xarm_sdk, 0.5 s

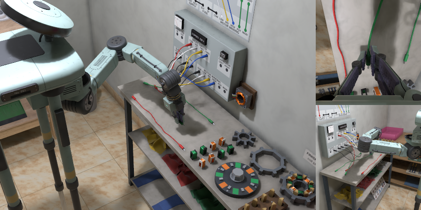R 636 -165 59, 22 -1 -97, 97 3 22, 10. Base. Camera -186 -1264 1223, 42 66 -62, 85 -53 1
arm.set_servo_cartesian([636.3, -165.2, 59.3, 167.2, 0.8, 91.5])
arm.set_gripper_position(73)
base.move(0.0, 0.0, 0.0)

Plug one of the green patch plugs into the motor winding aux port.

arm.set_servo_cartesian([597.9, -223.2, 87.7, 167.6, 6.3, 117.0])
arm.set_gripper_position(1)
base.move(0.2, 0.0, 0.0)
